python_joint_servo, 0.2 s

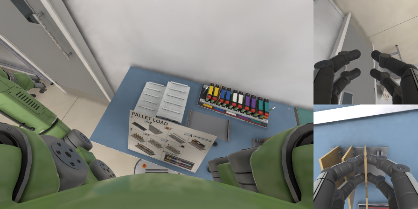R joints 79 5 36 63 134 129 -17, 171 -644 90, 0 0 -100, 31 95 0, 0, tips 18 -6 146, 18 7 146, -18 7 146, -18 -6 146. L joints 47 -11 71 87 112 161 14, 399 519 383, 38 32 -87, -65 76 0, 17, tips 18 16 146, 18 -17 147, -18 -17 146, -18 16 146. Torso joints 846. Base. Head 0 62. Camera 96 -1 824, 47 0 -88, 0 -100 0
right.servo_j([1.373, 0.081, 0.622, 1.092, 2.336, 2.253, -0.301])
right.gripper.move(0.000)
right.move_thumb(0.018, -0.006, 0.146)
right.move_index(0.018, 0.007, 0.146)
right.move_middle(-0.018, 0.007, 0.146)
right.move_ring(-0.018, -0.006, 0.146)
left.servo_j([0.826, -0.187, 1.235, 1.522, 1.960, 2.814, 0.246])
left.gripper.move(0.017)
left.move_thumb(0.018, 0.016, 0.146)
left.move_index(0.018, -0.017, 0.147)
left.move_middle(-0.018, -0.017, 0.146)
left.move_ring(-0.018, 0.016, 0.146)
torso.move(0.846)
base.move(0.000, 0.000, 0.000)
head.move(0.000, 1.082)

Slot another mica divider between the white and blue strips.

right.servo_j([1.369, 0.054, 0.723, 1.095, 2.247, 2.386, -0.386])
right.move_thumb(0.018, 0.021, 0.127)
right.move_index(0.018, -0.032, 0.116)
right.move_middle(-0.018, -0.034, 0.115)
right.move_ring(-0.018, 0.033, 0.116)
left.servo_j([0.826, -0.186, 1.233, 1.522, 1.961, 2.813, 0.246])
left.move_thumb(0.018, 0.016, 0.147)
head.move(0.003, 1.081)
